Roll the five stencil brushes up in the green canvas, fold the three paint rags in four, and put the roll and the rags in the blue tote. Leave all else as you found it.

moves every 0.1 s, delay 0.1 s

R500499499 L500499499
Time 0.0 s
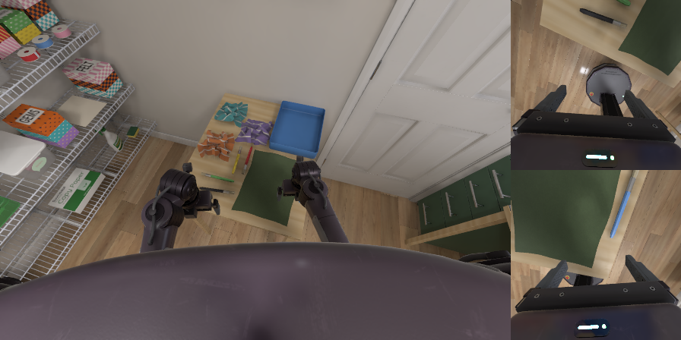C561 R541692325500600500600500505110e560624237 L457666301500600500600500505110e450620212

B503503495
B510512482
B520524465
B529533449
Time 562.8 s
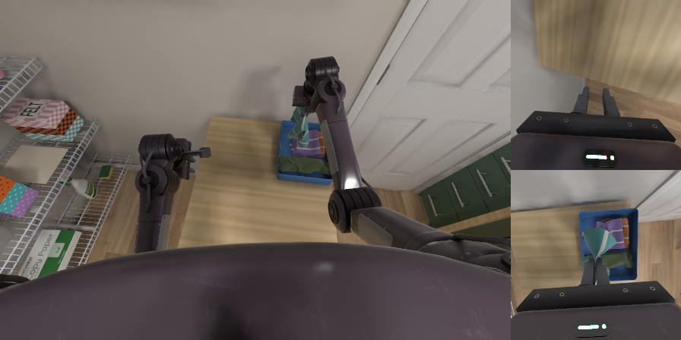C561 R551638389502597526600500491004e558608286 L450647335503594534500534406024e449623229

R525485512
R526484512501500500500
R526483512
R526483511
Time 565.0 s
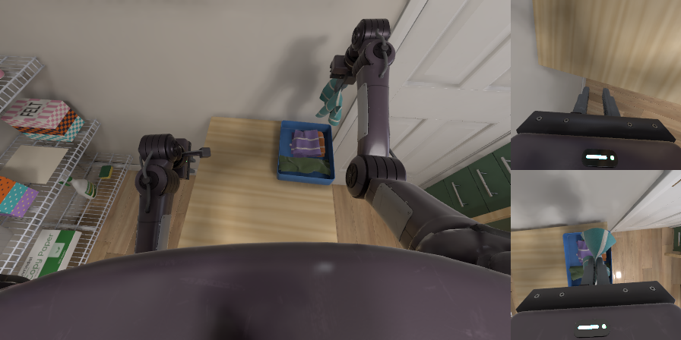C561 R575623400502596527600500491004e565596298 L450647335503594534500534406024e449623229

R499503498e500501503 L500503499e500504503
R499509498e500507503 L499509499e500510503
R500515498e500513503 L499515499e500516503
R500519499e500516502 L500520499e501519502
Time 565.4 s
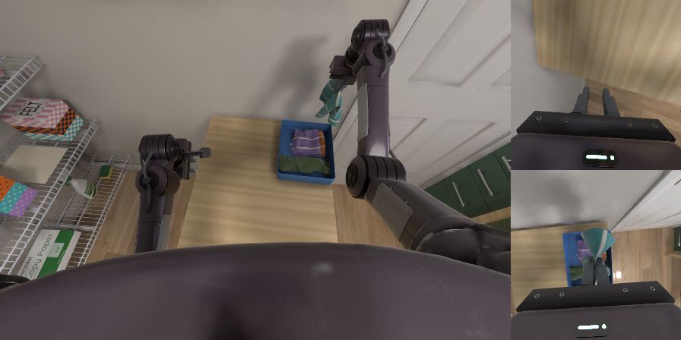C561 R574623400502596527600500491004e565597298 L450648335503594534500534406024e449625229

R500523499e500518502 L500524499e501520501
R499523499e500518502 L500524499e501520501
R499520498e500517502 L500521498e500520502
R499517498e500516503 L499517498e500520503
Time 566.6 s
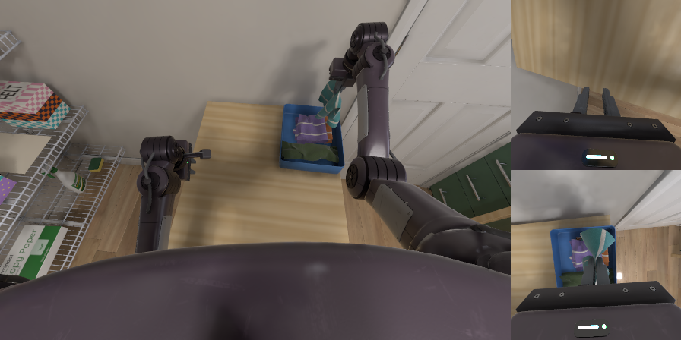C561 R575625400502596527600500491004e565596297 L450649335503594534500534406024e449623229

R499518499e500517503 L500519499e501520503
R500519499e500517502 L499519499e501520503
R500518498e500517502 L500518499e500520503
R499515498e500516503 L500515499e500520504
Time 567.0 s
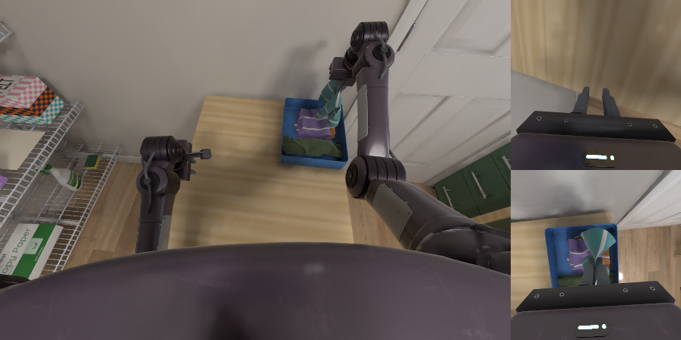C561 R575625400502596527600500491004e565597298 L450649335503594534500534406024e449624229

R500511499e500514504 L500511499e500519505
R500505499500500500500e500507503 L499506499e500512504
hold
hold
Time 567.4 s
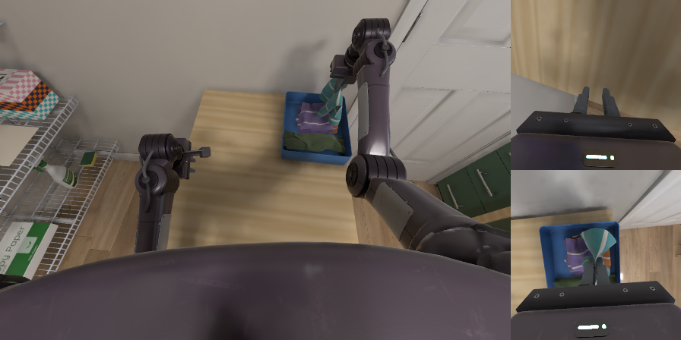C561 R574622400502596527600500491004e565595298 L450647335503594534500534406024e449623230

hold
hold
hold
L500500499
hold
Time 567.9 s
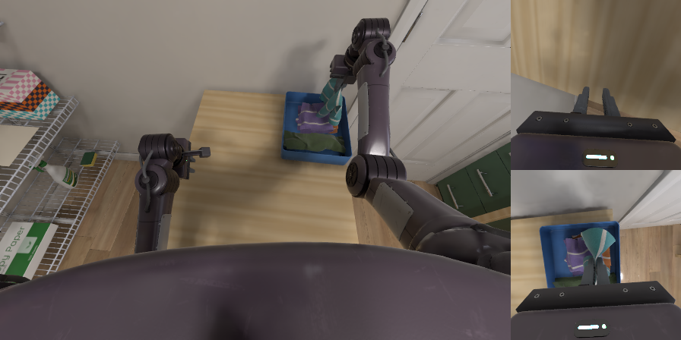C561 R574623400502596527600500491004e565595298 L450647335503594534500534406024e449623230

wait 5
R497499499
R493499500
R487499501
R483500501
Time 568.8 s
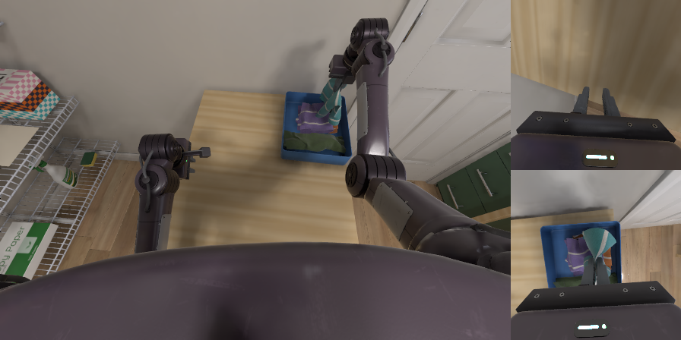C561 R572623400502596527600500491004e564595298 L450647335503594534500534406024e449623230

R479500501
R476500502
R475500503
R474500503
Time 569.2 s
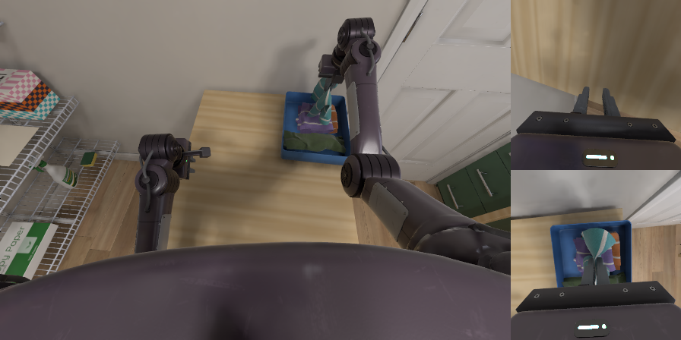C561 R562623402502596527600500491004e561595299 L450647335503594534500534406024e449623230

R474500502
R475500502
R478501501
R481501501
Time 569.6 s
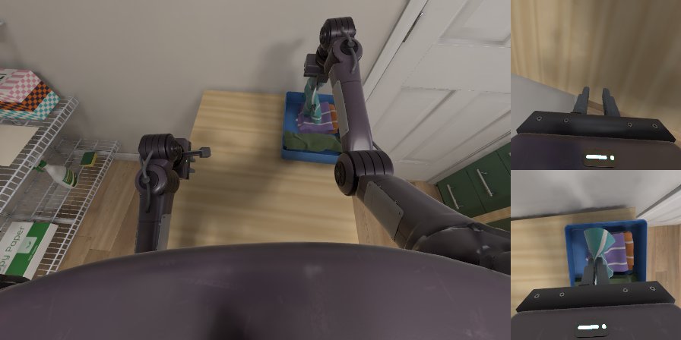C561 R552624403502596527600500491004e557593300 L450647335503594534500534406024e449623230

R485502501
R487502500
R488505499
R489508499
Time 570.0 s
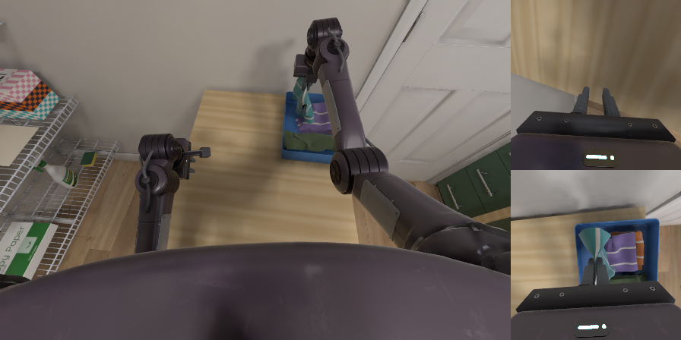C561 R545626404502596527600500491004e555592301 L450647335503594534500534406024e449623230

R491509500
R493508500
R495505499
R496503499
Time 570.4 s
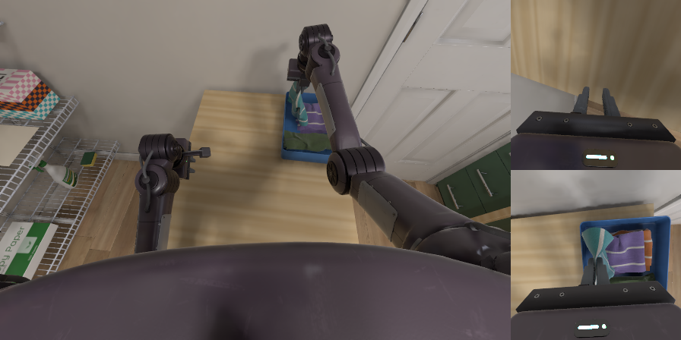C561 R542629404502596527600500491004e554592300 L450647335503594534500534406024e449623230

hold
hold
R500499498
hold
